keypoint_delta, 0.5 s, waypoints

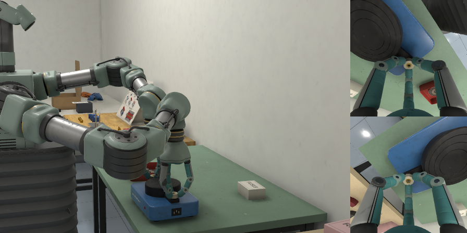R -3 410 1213, 0 100 0, 59 0 81, 19, tips 0 -17 146, 16 8 146, -15 9 146. L -68 410 1382, 0 100 0, -100 0 -7, 18, tips 0 16 146, 13 -8 146, -17 -9 146. Base. Camera 489, 0 16 99, 100 0 0

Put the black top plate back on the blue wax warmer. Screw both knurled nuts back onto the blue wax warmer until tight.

R501500500503501516494501484t500509496i490494495m508492495 L500501499514501507484501494t500492496i491506495m511506495 B500500500
